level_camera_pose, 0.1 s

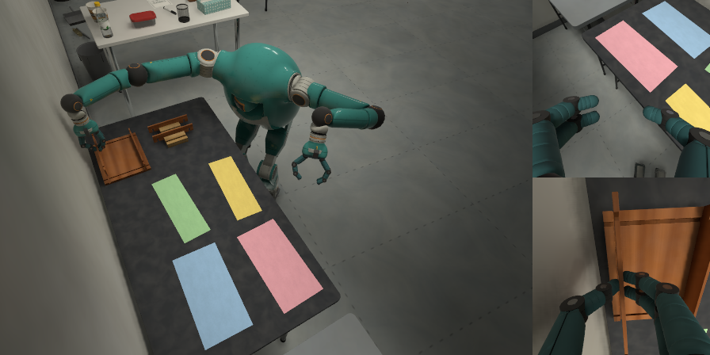R -684 1054 983, 5 100 -1, 87 -3 49, 0, tips 0 -8 144, 12 8 146, -12 8 146. L 197 948 750, -12 82 -56, -98 0 22, 56, tips 0 37 134, 12 -36 136, -12 -36 136. Base. Camera 1136, 3 78 62, 100 -4 0
R329764496505600499587497549000t500500500i500500500m500500500 L549737438488582444402500522056t500500500i500500500m500500500 B500500500

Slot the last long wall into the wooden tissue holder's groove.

R329768495504600498588497548000t500526484i500477488m500479488 Lt500501500i500500499
